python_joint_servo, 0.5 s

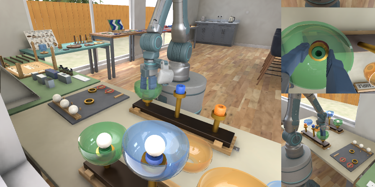R joints -28 11 136 6 32 16, 344 184 118, -1 6 -100, -12 99 6, 54. Torso joints 119. Base. Camera 737 805 484, -43 -79 -44, -88 47 1
arm.servo_j([-0.492, 0.186, 2.367, 0.109, 0.565, 0.283])
arm.gripper.move(0.054)
torso.move(0.119)
base.move(0.000, 0.000, 0.000)

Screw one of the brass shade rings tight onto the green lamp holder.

arm.servo_j([-0.472, 0.196, 2.356, 0.019, 0.518, 1.344])
arm.gripper.move(0.045)
